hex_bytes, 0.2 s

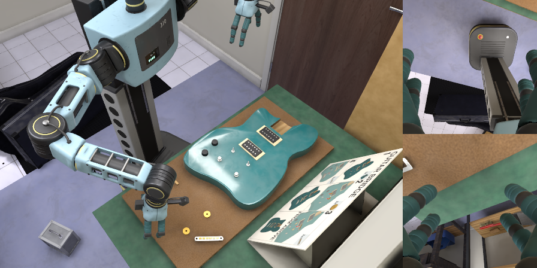R -171 915 380, -24 97 -5, 19 0 -98, 68, tips 19 -41 128, 19 43 129, -19 43 129, -19 -43 129. L 139 716 1004, 0 100 0, -53 0 -85, 112, tips 19 66 131, 19 -66 131, -19 -66 131, -19 66 131. Base. Camera 1016, -2 80 61, 100 3 0

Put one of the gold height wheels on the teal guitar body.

87C7FB6107F891E8025F4800800800800800800800800800800800800800800800800800800000800800800800800800800800800800800800800800800
